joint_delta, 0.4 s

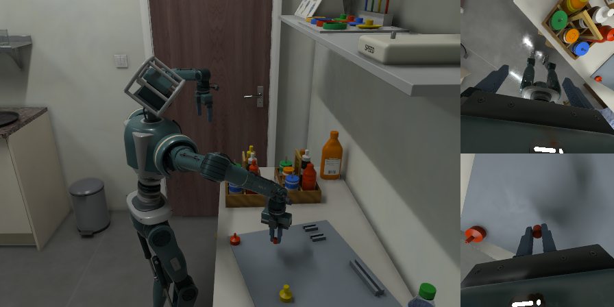R joints 3 107 -35 102 102 -56 -31, 314 -544 86, 0 -2 -100, 55 -84 2, 18. L joints 135 36 -96 109 131 -98 74, 334 114 406, 0 0 -100, 0 -100 0, 110. Torso joints 492. Base. Camera -416 -1477 982, 45 79 -41, 87 -50 -1

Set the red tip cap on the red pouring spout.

R533613411724451607660482 B500500500
